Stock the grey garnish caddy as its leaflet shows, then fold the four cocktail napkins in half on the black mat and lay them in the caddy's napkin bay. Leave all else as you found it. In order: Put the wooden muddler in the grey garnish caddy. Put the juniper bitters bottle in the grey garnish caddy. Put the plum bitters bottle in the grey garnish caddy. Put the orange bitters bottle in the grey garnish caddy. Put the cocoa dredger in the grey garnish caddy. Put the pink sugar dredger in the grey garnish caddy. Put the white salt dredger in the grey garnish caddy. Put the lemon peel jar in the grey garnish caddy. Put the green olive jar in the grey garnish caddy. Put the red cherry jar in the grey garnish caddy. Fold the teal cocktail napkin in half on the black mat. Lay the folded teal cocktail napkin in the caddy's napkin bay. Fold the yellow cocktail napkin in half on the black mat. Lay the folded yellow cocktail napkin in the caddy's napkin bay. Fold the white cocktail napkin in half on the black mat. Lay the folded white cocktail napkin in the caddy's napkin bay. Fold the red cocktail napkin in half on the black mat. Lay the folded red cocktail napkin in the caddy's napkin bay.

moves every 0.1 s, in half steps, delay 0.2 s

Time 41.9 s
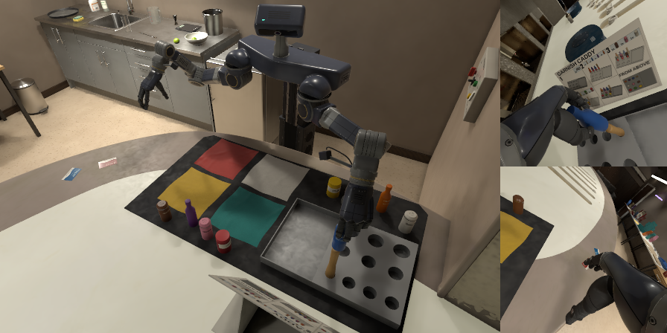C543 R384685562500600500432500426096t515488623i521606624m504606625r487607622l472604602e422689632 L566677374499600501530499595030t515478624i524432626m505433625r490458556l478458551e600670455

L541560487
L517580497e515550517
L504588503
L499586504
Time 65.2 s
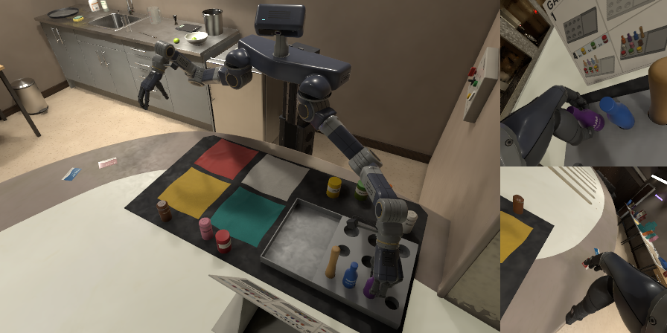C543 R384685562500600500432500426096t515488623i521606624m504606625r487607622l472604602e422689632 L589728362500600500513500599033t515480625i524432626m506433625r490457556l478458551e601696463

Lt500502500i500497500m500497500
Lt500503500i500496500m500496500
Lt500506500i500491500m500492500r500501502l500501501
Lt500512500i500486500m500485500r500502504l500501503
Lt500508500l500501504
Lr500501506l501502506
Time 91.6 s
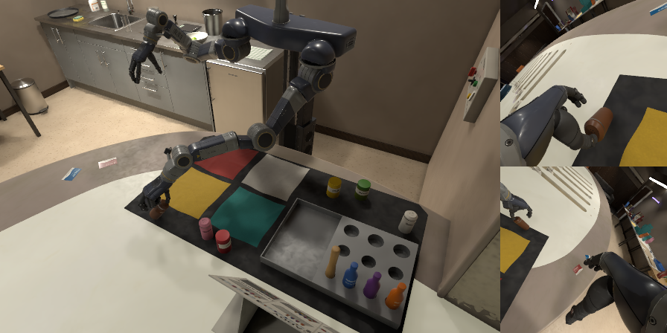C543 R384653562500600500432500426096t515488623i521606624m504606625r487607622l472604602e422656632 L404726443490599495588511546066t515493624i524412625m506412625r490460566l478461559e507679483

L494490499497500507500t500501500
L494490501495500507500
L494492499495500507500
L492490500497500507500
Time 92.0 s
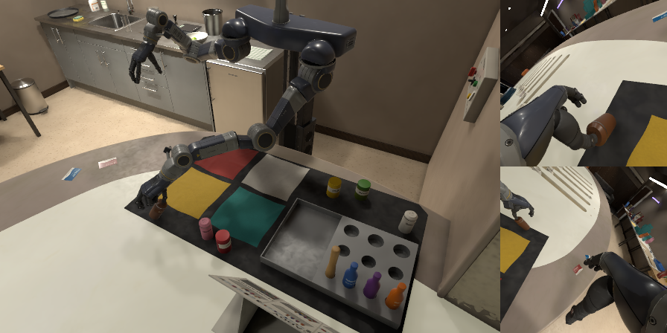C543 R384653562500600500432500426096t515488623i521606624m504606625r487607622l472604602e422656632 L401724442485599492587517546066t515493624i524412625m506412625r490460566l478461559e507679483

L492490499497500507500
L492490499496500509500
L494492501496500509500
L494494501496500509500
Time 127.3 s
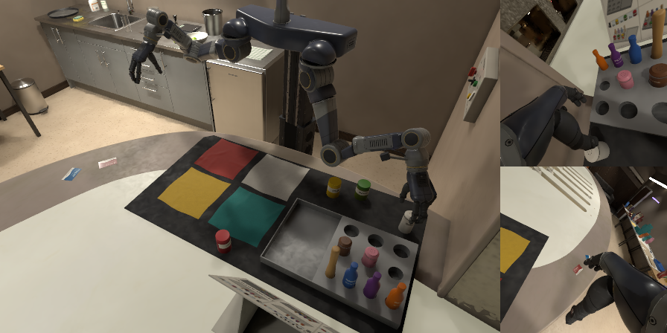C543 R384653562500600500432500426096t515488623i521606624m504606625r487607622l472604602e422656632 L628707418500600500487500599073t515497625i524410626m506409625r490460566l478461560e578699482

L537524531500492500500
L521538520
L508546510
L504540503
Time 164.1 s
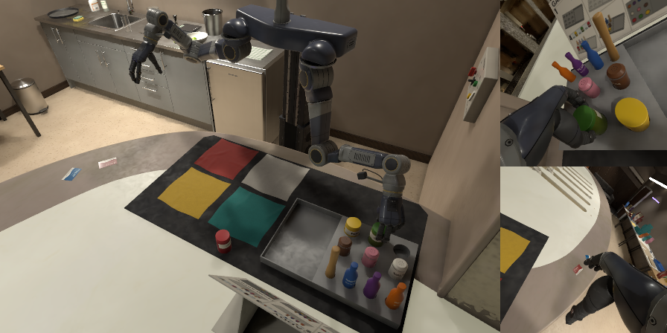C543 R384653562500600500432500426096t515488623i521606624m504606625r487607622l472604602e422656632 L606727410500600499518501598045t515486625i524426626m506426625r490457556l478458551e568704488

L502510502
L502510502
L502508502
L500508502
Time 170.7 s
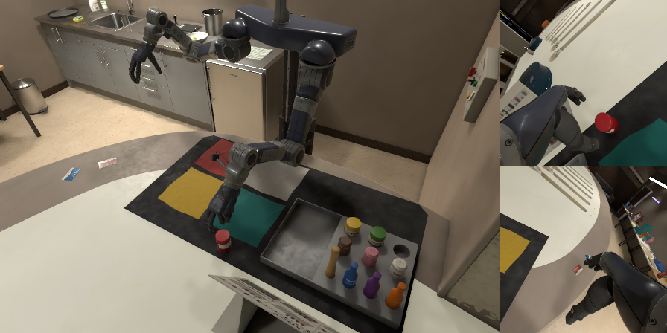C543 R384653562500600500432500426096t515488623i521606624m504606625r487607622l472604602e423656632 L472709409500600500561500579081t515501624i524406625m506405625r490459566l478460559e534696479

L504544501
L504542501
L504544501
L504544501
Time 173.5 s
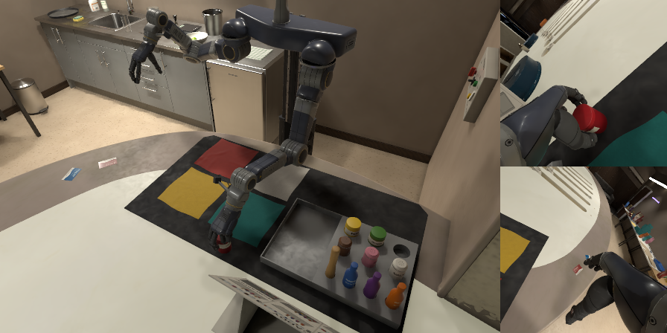C543 R384653562500600500432500426096t515488623i521606624m504606625r487607622l472604602e422656632 L471734409500600500561500579058t515490624i524419625m506415625r490459566l478460559e538701486

Lt500496500i500505500m500505500
Lt500496500i499500500m500505500
Lt500496500m500505500
Lt500501500m500505500
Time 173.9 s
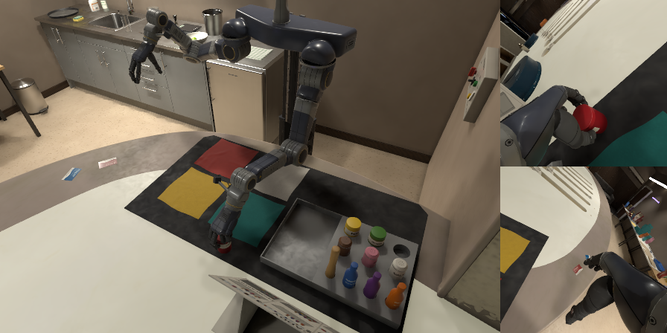C543 R384653562500600500432500426096t515488623i521606624m504606625r487607622l472604602e422656632 L471734409500600500561500579049t515486624i524422625m506421625r490459566l478460559e538701486

Lt500496500i500503500m500501500
Lt500488499i500506500m500505499r500500498l501500498
Lt501480497i500509499m500508498r500500497
Lt501480496i499510498m500509497l501500497
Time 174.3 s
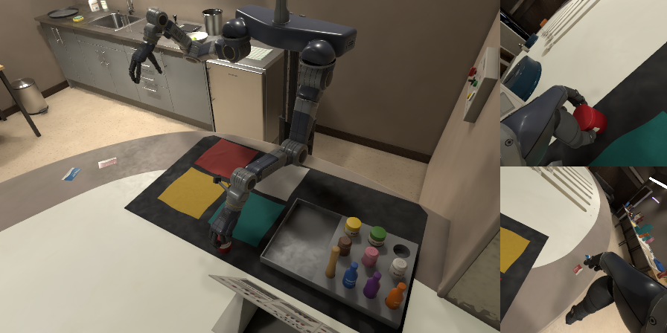C543 R384653562500600500432500426096t515488623i521606624m504606625r487607622l472604602e423656632 L471734409500600500561500579048t515485624i523422625m506422625r490459566l478460559e538701486

Lt501479496i499512498m500511497r500500497
Lr500500497l500500498
Lr500500497l500500498
Lr500500497l500499498
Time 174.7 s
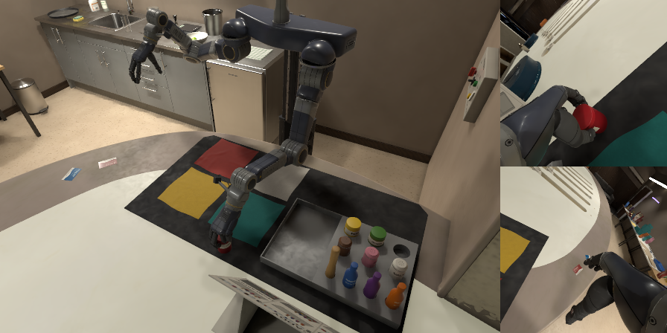C543 R384653562500600500432500426096t515488623i521606624m504606625r487607622l472604602e422656632 L471734409500600500561500579045t515483624i524423625m506423625r490460562l479460556e538701486

hold
L504490501r500499497l500499498
L504474501
L502452498
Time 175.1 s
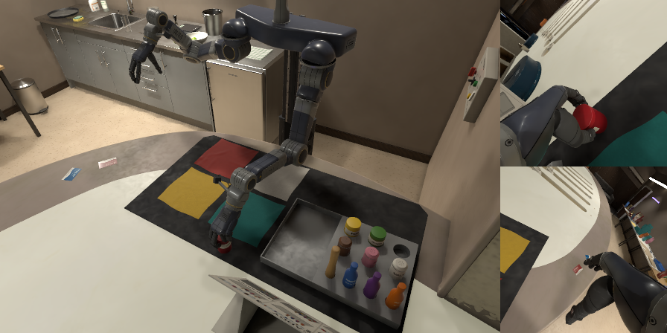C543 R384653562500600500432500426096t515488623i521606624m504606625r487607622l472604602e422656632 L471734409500600500561500579045t515483624i524423625m506423625r490460559l479459553e538701486

L502432500t502479496r499499499l500499498
L502422500
L502420500
L508422501r500499499
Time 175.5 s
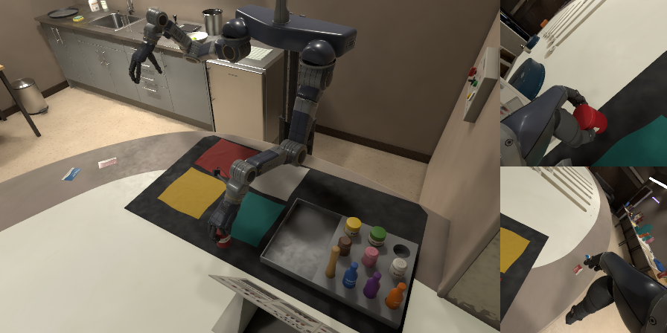C543 R384653562500600500432500426096t515488623i521606624m504606625r487607622l472604602e423656632 L471723409500600500561500579045t515483624i524424625m506423625r490458557l478458551e537700484

L518424501
L536436501500498500500
L561456501500492500500
L583474503500488500500
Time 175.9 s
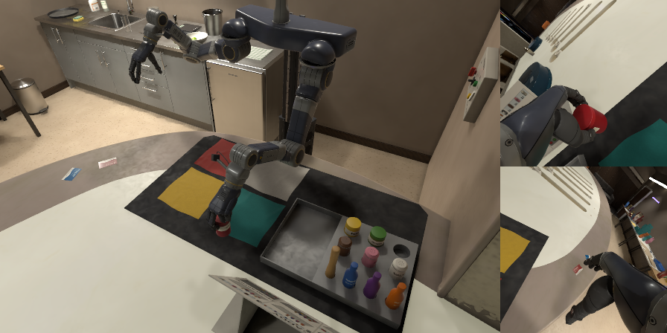C543 R384653562500600500432500426096t515488623i521606624m504606625r487607622l472604602e423656632 L474705409500600500561500580045t515483624i524424625m506423625r490457556l478458550e534696479

L595488504500488500500
L601494503502488500500
L601496503502490498500
L601496503500490498500
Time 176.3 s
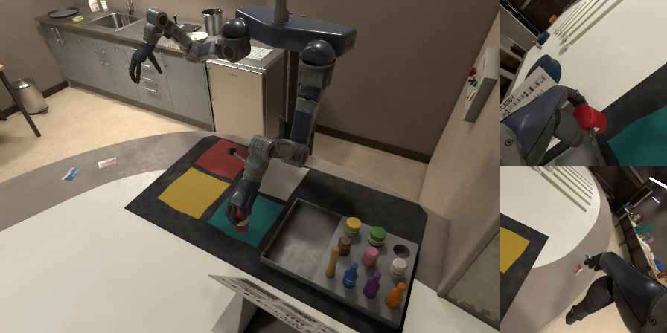C543 R384653562500600500432500426096t515488623i521606624m504606625r487607622l472604602e423656632 L494702409499600500553500585045t515483624i524424625m506423625r490457556l478458550e541699481

L599496502500488500500
L599494504500488500500
L601494505500488498500
L601494503500488498500
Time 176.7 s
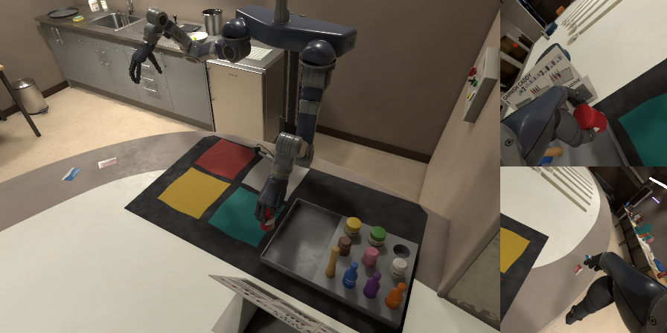C543 R384653562500600500432500426096t515488623i521606624m504606625r487607622l472604602e422656632 L512701410499600500547500588045t515483624i524424625m506423625r490457556l478458550e546702484

L599494502500488500500
L599494504500488500500
L601496505500488500500e529502499
L601496503502488500500
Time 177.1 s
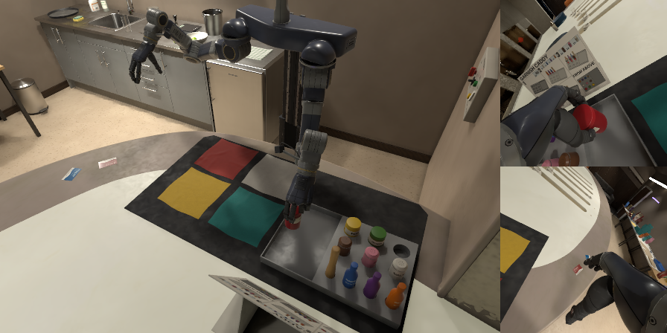C543 R384653562500600500432500426096t515488623i521606624m504606625r487607622l472604602e422656632 L537700410500600500537501593045t515483624i524424625m506423625r490457556l478458550e552704486

L599494502500488500500
L600494500500488500500
L600496498500488498500
L598498496500488498500
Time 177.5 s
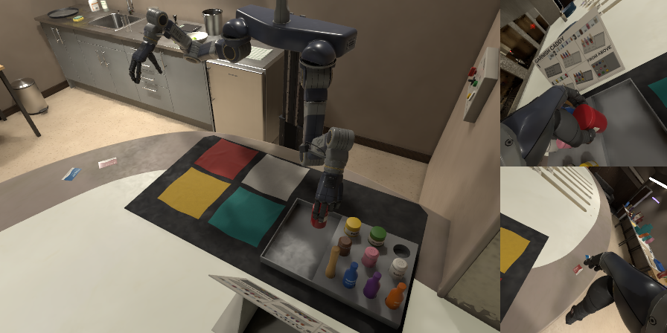C543 R384653562500600500432500426096t515488623i521606624m504606625r487607622l472604602e422656632 L556699411499600500530501595045t515483624i524424625m506423625r490457556l478458550e556704486

L599498492500488500500
L600498490500490500500
L598498486500490500500t503479496
L599500484500490500500
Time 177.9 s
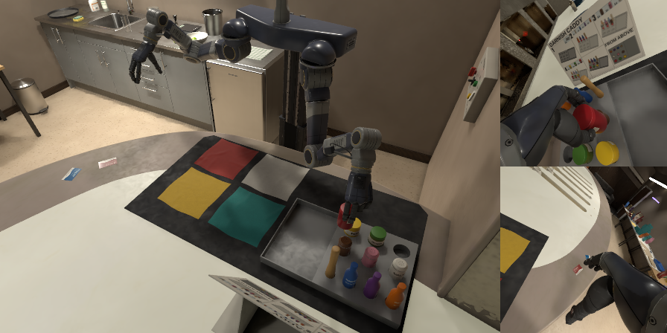C543 R384653562500600500432500426096t515488623i521606624m504606625r487607622l472604602e422656632 L577699409500600500521500598045t515483624i524424625m506423625r490457556l478458550e562702482

L599500484500490500500
L597500484498490498500
L597498484498490498500
L595498483500490500500
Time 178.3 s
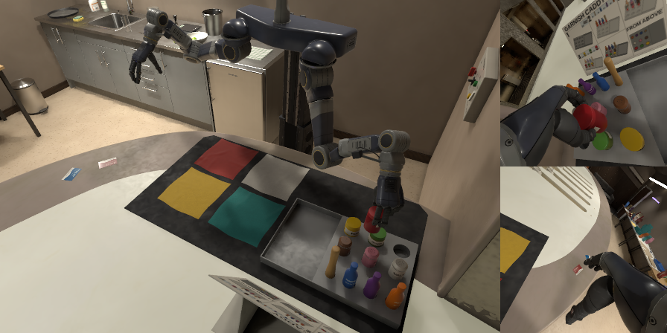C543 R384653562500600500432500426096t515488623i521606624m504606625r487607622l472604602e422656632 L601700404500600500513500599045t517484625i524424625m506424625r490457556l478458550e571696475

L588500484500490500500
L576506488498490500500
L559516491498492500500
L538528495
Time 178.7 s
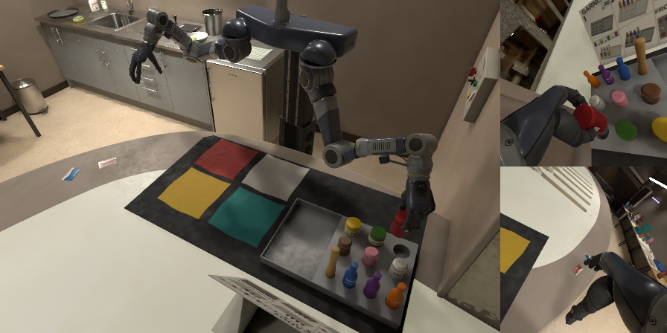C543 R384653562500600500432500426096t515488623i521606624m504606625r487607622l472604602e422656632 L618701401499600501507499600045t517484625i524424625m506424625r490457556l478458550e578691471

L518538499
L506546501
L502550502
L500550502
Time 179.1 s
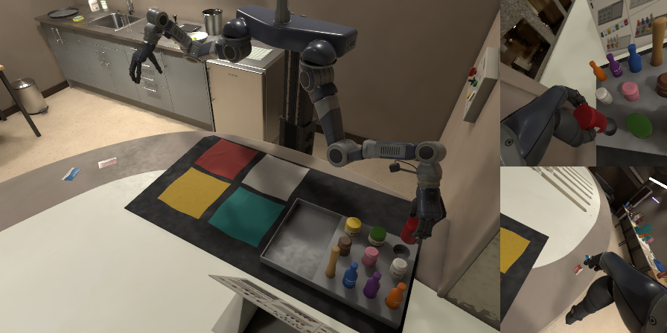C543 R384653562500600500432500426096t515488623i521606624m504606625r487607622l472604602e422656632 L626709399499600500504500600045t517484625i524424625m506424625r490457556l478458550e580691472

L500550502
L500544502
L499532504t500479496
L499518504
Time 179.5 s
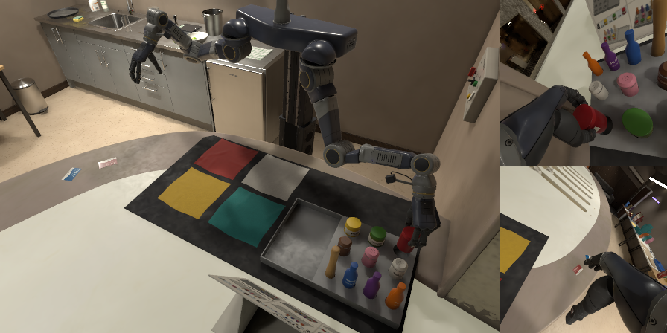C543 R384653562500600500432500426096t515488623i521606624m504606625r487607622l472604602e422656632 L626719399499600500504500600045t517484625i524424625m506424625r490457556l478458550e579694474

L502506502
hold
hold
hold
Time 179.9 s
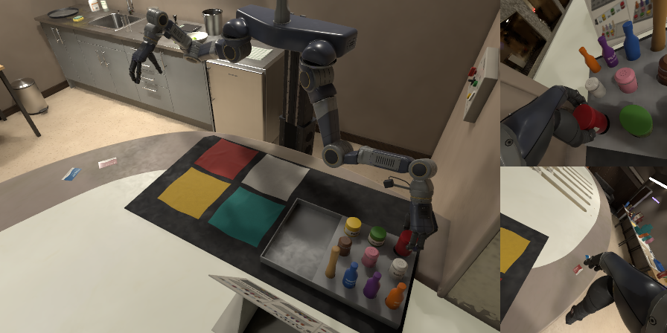C543 R384653562500600500432500426096t515488623i521606624m504606625r487607622l472604602e422656632 L626724399499600500504500600045t516484624i524424625m506424625r490457556l478458550e578695476

hold
hold
L499496504
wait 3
L500500502
hold
L498504502
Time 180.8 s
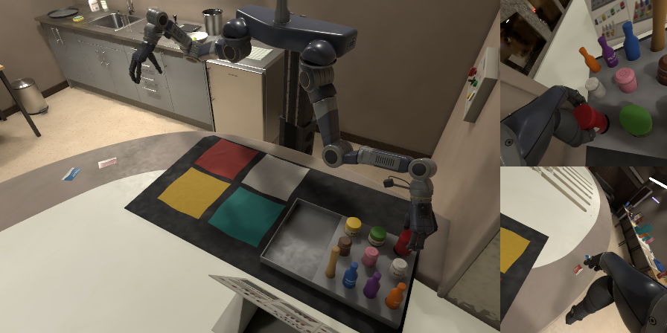C543 R384653562500600500432500426096t515488623i521606624m504606625r487607622l472604602e422656632 L625723400499600500504500600045t516484625i524424625m506424625r490457556l478458550e578695476

L500506502
L500508502
L502508502
L502510502
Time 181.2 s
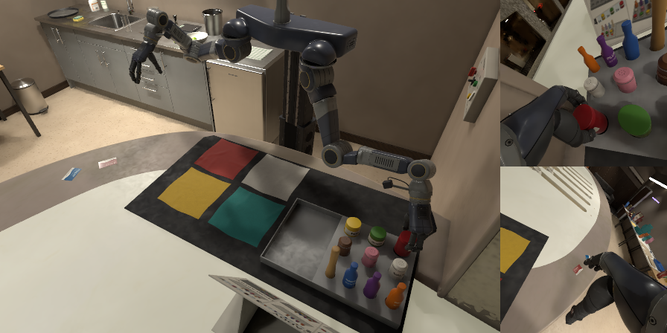C543 R384653562500600500432500426096t515488623i521606624m504606625r487607622l472604602e422656632 L625725399499600500504500600045t516484624i524424625m506424625r490457556l478458550e578696476

L502508502
L500508502
L500508502
L502508502
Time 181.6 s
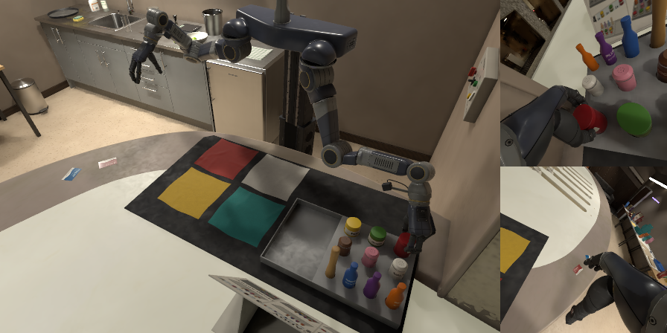C543 R384653562500600500432500426096t515488623i521606624m504606625r487607622l472604602e422656632 L625727399499600500504500600045t516484624i524424625m506424625r490457556l478458550e577696477

L502508502
L502510502
L500510502
L500508502
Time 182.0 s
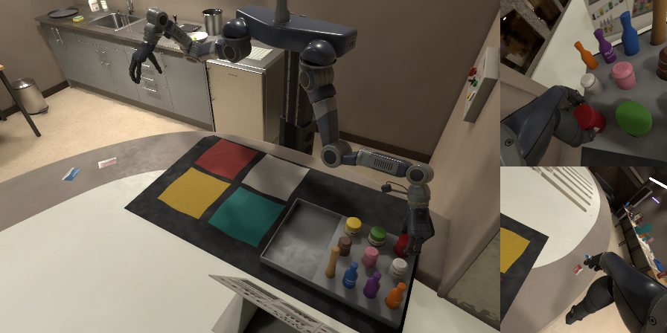C543 R384653562500600500432500426096t515488623i521606624m504606625r487607622l472604602e422656632 L625729399499600500504500600045t516484624i524424625m506424625r490457556l478458550e577696477

L500508502
L502510502
L501510504
L501508504
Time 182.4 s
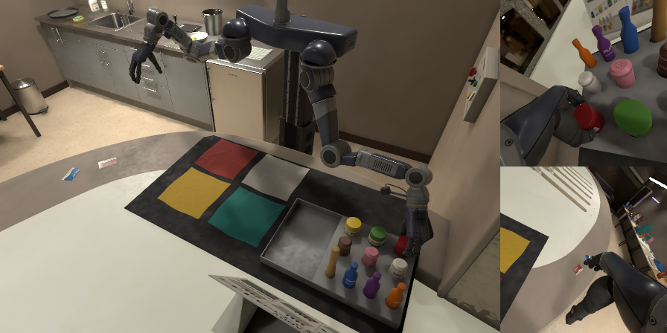C543 R384653562500600500432500426096t515488623i521606624m504606625r487607622l472604602e422656632 L625732399499600500504500600045t516484624i524424625m506424625r490457556l478458550e577697478

L502498502
Lt502479495i498511498m500510498
hold
hold
